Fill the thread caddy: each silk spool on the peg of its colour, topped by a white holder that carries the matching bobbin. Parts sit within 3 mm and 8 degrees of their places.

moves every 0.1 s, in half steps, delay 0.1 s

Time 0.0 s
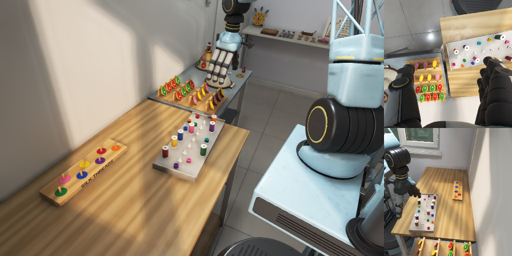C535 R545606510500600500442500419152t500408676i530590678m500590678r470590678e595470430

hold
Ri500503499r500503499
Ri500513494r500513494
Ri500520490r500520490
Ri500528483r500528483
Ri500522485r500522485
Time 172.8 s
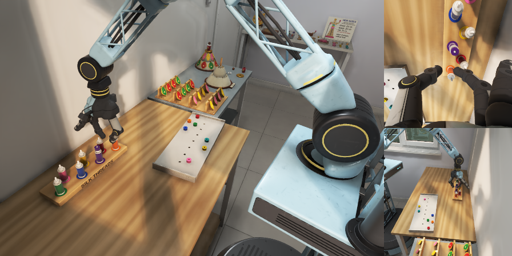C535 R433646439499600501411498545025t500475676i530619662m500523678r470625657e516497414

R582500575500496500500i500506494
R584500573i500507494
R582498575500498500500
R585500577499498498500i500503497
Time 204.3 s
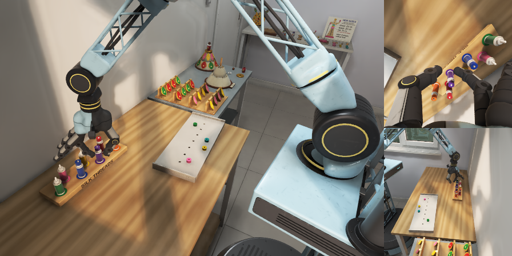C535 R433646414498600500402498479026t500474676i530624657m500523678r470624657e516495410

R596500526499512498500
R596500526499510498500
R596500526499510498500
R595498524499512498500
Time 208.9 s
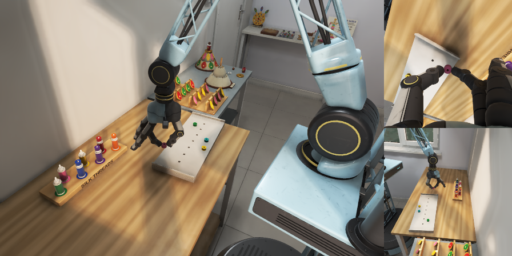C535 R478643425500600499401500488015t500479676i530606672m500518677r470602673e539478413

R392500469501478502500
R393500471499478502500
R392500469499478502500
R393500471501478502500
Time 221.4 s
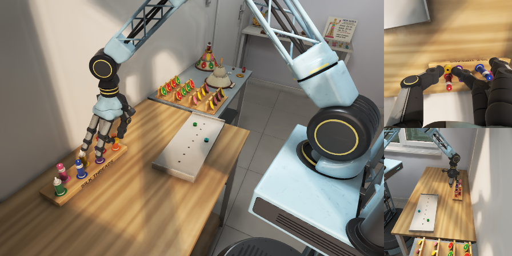C535 R433643429500600499446499416015t500479676i530601673m500518678r470610669e523500431

R402500474500490500500
R406504475501492502500
R415512477501492502500
R435516482501494502500
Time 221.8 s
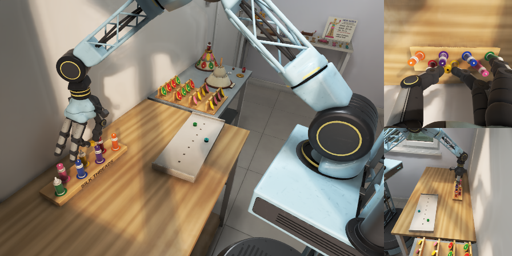C535 R413644424501600499452499413015t500479676i530601673m500518678r470610669e510512428

R458516489501496502500
R478510496
R492504500
R500502500
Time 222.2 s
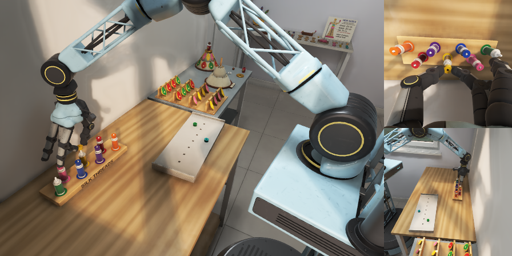C535 R407646422500600499453499412015t500479676i530601673m500518678r470610669e506517426

hold
hold
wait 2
R500502500
R500506500
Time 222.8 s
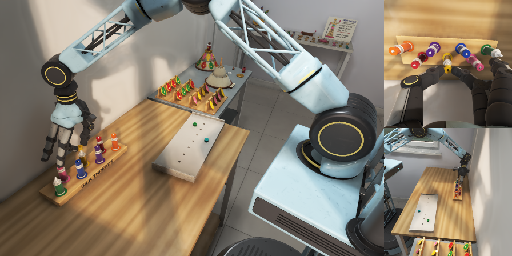C535 R407647422500600499453499412015t500479676i530601673m500518678r470610669e506517426

R501510502
R501510502
R500510500
R499512498
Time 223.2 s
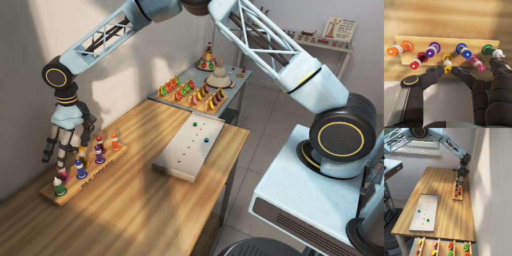C535 R407649422500600499453499412015t500479676i530601673m500518678r470610669e505518427

R500512500
R500510500
R500508500
hold
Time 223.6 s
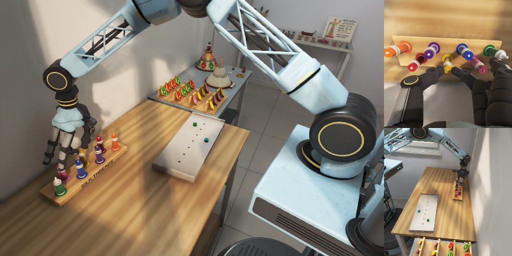C535 R407651422500600499453499412015t500479676i530601673m500518678r470610669e504519427

hold
hold
hold
hold
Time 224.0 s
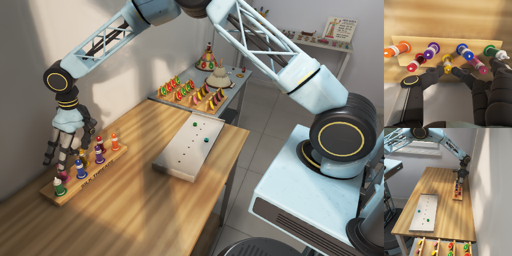C535 R407651422500600499453499412015t500479676i530601673m500518678r470610669e504519427

Rm500494498r500500499
Rt500502499m500497499
Rt500499500m500501500r500501499
hold
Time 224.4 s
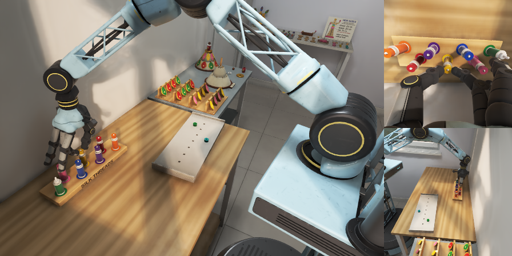C535 R407651422500600499453499412017t500478676i530601673m500519678r470606672e504519427

Rt500499500m500501500r500505497
Rt500499500m500501500
Rt500498500m500502500
Rt500496500m500503500
Rt500497500i500502499m500503500r500503498
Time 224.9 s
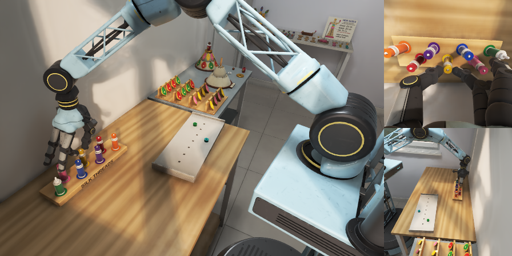C535 R407651422500600499453499412020t500477676i530601673m500520678r470609670e504519427

Ri500512493r500508494
Ri500516490r500507495
R500494500i500516489m500501500r500506495
R500484500i500513490r500505496
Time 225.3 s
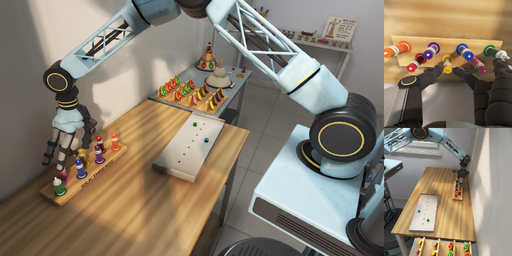C535 R407651422500600499453499412025t500474676i530613666m500523678r470615665e504519427

R502474501r500507494
R505472505i500505495r500508493
R518482514i500503498
R533492524
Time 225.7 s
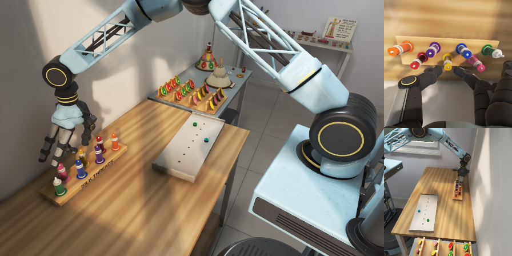C535 R408646423500600499453499412026t500474676i530623658m500523678r470622659e507515427

R556498541500502500500
R576498552
R587500562500504500500
R591500563e562464539
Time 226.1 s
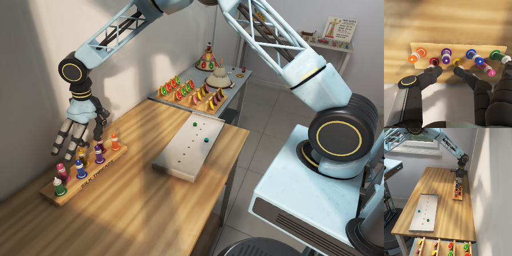C535 R421646432499600499452499412026t500474676i530625657m500523678r470625657e517508433

R592500564500504500500
R592498564
R592498564499504498500
R592500564
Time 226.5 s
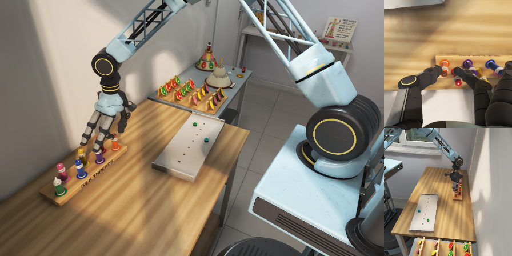C535 R441646445499600499450499413026t500474676i530625657m500523678r470625657e530500440

R592502564499504498500
R592500564
R592498564500502500500
R592498564500504500500
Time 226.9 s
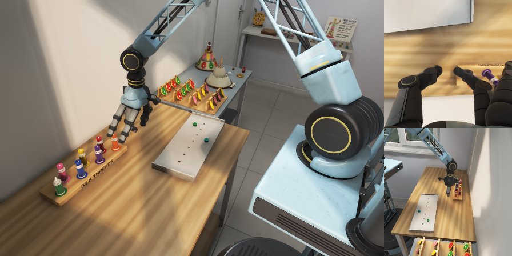C535 R460646459499600499448499414026t500474676i530625657m500523678r470625657e543495445

R592500564
R589500563499504498500
R591500563
R592500564500504500500
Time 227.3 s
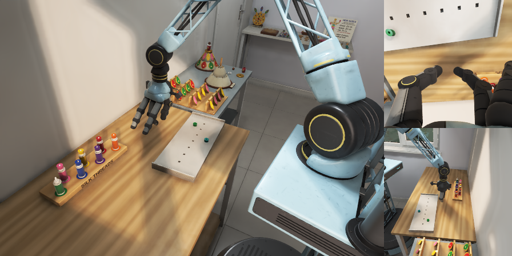C535 R480646473499600499446498416026t500474676i530625657m500523678r470625657e556491450

R592500564
R590502565500504500500
R589516563
R587532562499504498500
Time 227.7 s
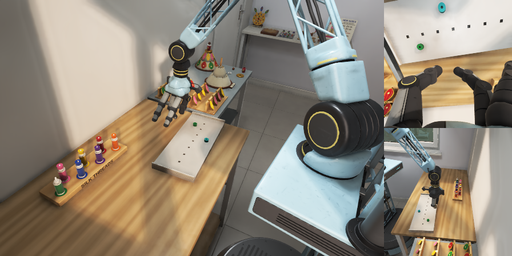C535 R499646487498600499444498417026t500474676i530625657m500523678r470625657e569490454

R574554553
R556570541
R535566524
R518546512
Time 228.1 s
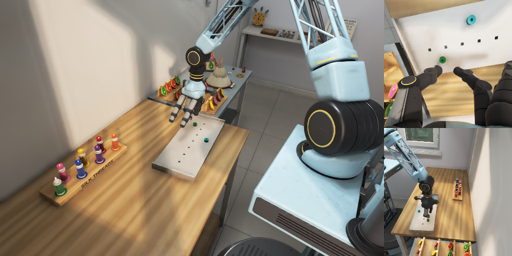C535 R514659497499600498443498418026t500474676i530625657m500523678r470625657e573498463

R507522502
R500508500
hold
hold
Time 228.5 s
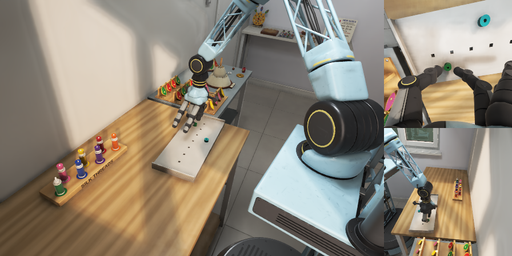C535 R515663498499600498443498418026t500474676i530625657m500523678r470625657e572499464

R500506500e501504504
R500512500e498508507
R500516500e494510508
R500514500e493508506
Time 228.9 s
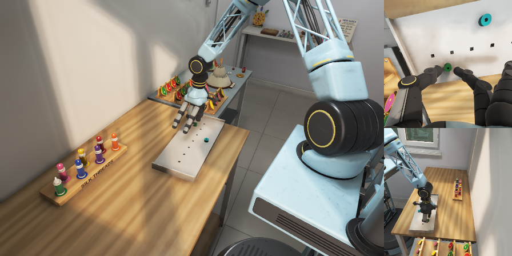C535 R515665498499600498443498418026t500474676i530625657m500523678r470625657e571501465

R499512498e495506505
R499508498e497504503
Re498502501
hold
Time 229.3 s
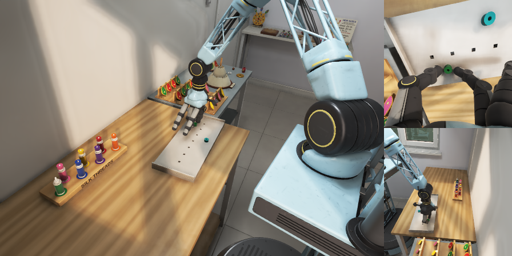C535 R515667498499600499443499418026t500475676i530625657m500523678r470625657e570501466

hold
Rt500501500m500498500
Rt500505500m500495500
Rm500495500
